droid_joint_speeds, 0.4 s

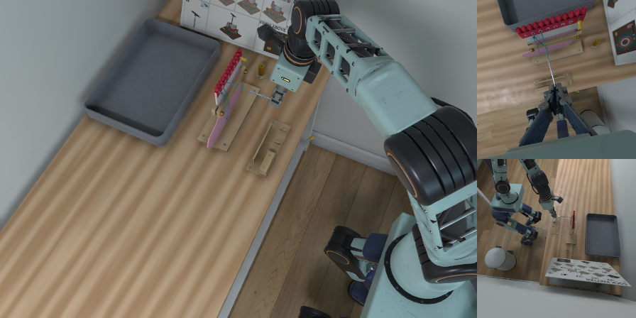R joints -30 21 -71 108 32 60 126, 454 -201 978, 20 0 -98, 2 -100 1, 1. Torso joints 254. Base. Camera 262 346 1825, 22 -39 -89, -90 -44 -3

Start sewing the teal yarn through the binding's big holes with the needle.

[-0.24, -0.32, -0.29, 0.29, -0.28, -0.14, -0.02, 1.00, 0.000, 0.000, 0.000, 0.000]
